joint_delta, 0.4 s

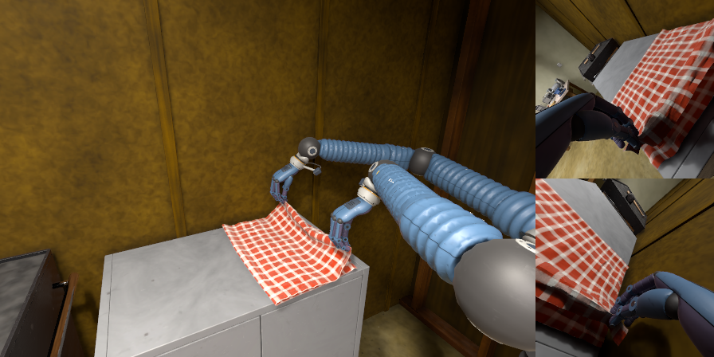R joints -33 99 50 91 94 -59 -9, 715 -722 990, 5 -13 -99, 97 26 2, 0, tips 14 30 144, 23 43 143, 5 45 143, -11 42 138. L joints 118 -13 -90 88 74 -100 110, 559 -388 989, 0 1 -100, -98 -19 0, 0, tips 14 -31 144, 23 -44 143, 6 -44 142, -11 -42 137. Torso joints 234. Camera 796 334 1455, -2 -94 -33, -100 2 -1

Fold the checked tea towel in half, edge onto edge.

R500518500489507504503500t501515499i498492496m500494497r500501500 L504511504497497504483500t502485499i498507497m499504498r500500500
